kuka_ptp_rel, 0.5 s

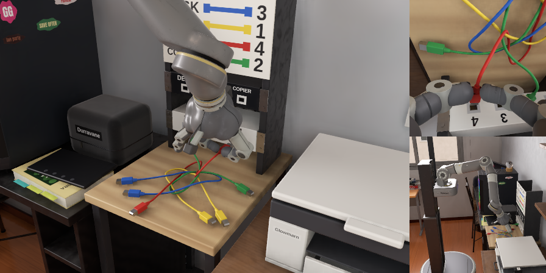R joints 9 72 -47 96 -56 -72 0, 598 -344 92, 48 14 -87, -3 99 14, 7, tips 0 -17 158, 30 95 176, 0 13 160, -30 94 176. Torso joints 913. Camera -58 -725 495, 76 49 -44, 54 -84 0

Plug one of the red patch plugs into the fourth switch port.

PTP_REL {A1 0.88, A2 2.39, A3 0.99, A4 -6.28, A5 -1.80, A6 0.81, A7 2.72}
GRIP(0.0)
SET_thumb({thumb_x 0.0, thumb_y -6.3, thumb_z 4.5})
SET_index({index_x 0.0, index_y -1.6, index_z 0.8})
SET_middle({middle_x 0.0, middle_y 9.3, middle_z 6.0})
SET_ring({ring_x 0.0, ring_y -1.0, ring_z 1.0})
